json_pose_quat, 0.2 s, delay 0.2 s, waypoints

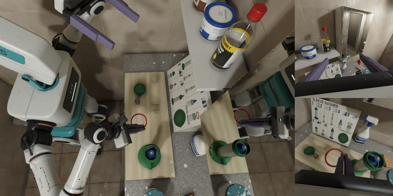R 486 -151 239, 60 26 -75, 39 -92 0, 4. L 421 28 668, 85 -43 -32, -38 -90 19, 128. Base. Camera 497 -325 1048, 1 38 -93, 100 6 3
{"right": {"position": [0.486, -0.151, 0.239], "rotation": [0.072, -0.918, -0.188, -0.343], "gripper": 0.004}, "left": {"position": [0.421, 0.028, 0.668], "rotation": [0.190, 0.805, -0.108, 0.551], "gripper": 0.128}, "base": [0.000, 0.000, 0.000]}

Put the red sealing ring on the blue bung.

{"right": {"position": [0.510, -0.219, 0.299], "rotation": [0.023, -0.935, -0.062, -0.349], "gripper": 0.000}, "left": {"position": [0.422, 0.028, 0.668], "rotation": [0.190, 0.808, -0.110, 0.547]}}
